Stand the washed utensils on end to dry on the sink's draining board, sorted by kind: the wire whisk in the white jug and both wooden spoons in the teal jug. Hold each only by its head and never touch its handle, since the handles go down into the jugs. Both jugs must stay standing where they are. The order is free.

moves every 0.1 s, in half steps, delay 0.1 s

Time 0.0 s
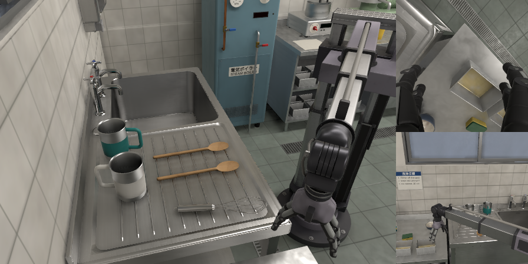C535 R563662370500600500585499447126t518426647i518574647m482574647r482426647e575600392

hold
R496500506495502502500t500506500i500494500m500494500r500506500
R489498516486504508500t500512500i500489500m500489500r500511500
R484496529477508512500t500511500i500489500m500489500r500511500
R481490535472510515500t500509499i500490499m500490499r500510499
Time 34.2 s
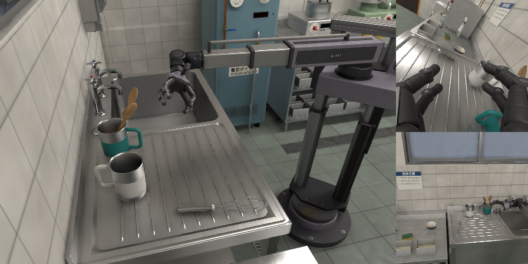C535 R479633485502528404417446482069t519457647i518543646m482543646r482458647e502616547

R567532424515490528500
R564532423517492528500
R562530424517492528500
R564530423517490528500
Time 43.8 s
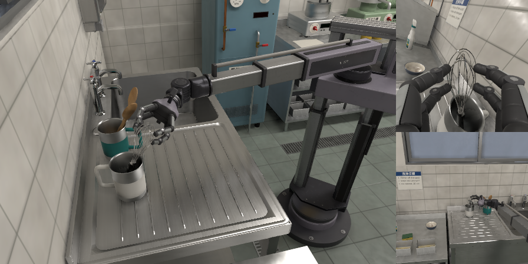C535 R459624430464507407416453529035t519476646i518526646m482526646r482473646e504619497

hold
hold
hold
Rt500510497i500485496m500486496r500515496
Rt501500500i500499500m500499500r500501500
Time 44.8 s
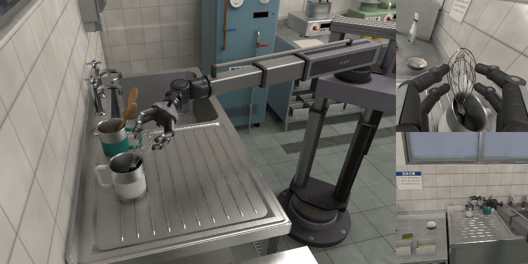C535 R459626428465511407416452526040t519473646i518529646m482529646r482470647e503619495

Rt500486500i500514500m500513500r500487500
Rt500483500i500517500m500516500r500484500
Ri500511500r500489500
Ri500506500
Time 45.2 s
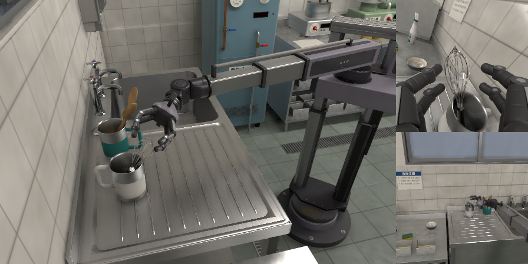C535 R459626428465511407416452526071t519456646i518543646m482543647r482457647e503619495

hold
hold
hold
R510500528
R523502557
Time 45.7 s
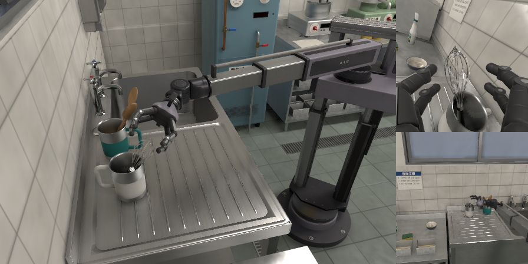C535 R459626430465511407416452526078t519453646i518547646m482546646r482453647e504619497

R536504580503500501500
R544510583505500502500
R559522574513500505500
R571532567520500506500
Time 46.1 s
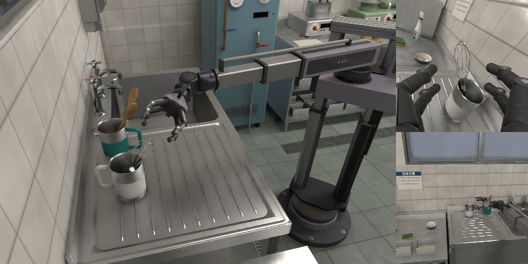C535 R467628445465513407417450525078t519453646i518547646m482547646r482453647e511619509

R578538557523500507500
R575540550526500508500
R568538544523500507500
R555530535518500505500
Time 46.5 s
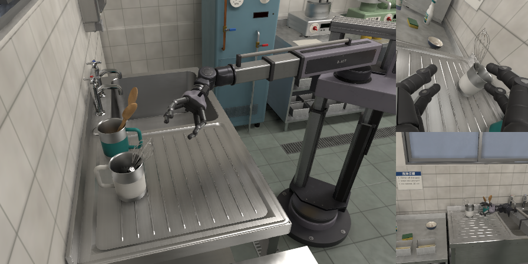C535 R485637458463528411421441514078t519453646i518547646m482547646r482453647e531619521

R530518519511500504500
R510508507
hold
hold
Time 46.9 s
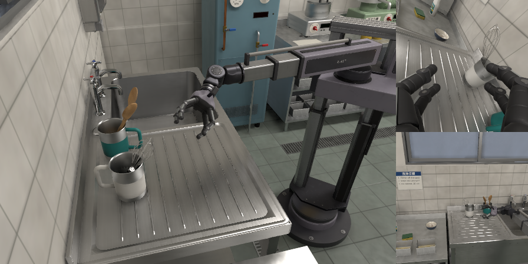C535 R489639461463532413422439511078t519453646i518547646m482547646r482453647e536619523

hold
hold
hold
hold
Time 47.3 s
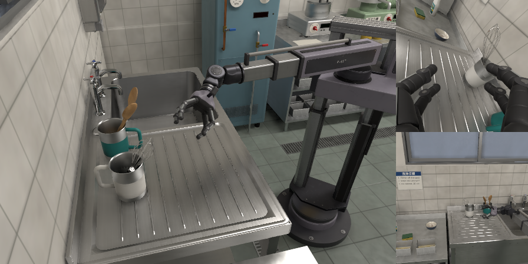C535 R489639461463532413422439511078t519453646i518547646m482547646r482453647e536619523

R500500500500500500500
hold
hold
hold
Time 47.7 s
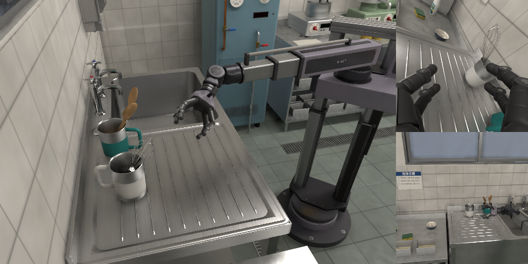C535 R489639461463532413421439511078t519453646i518547646m482547646r482453647e536619523

done
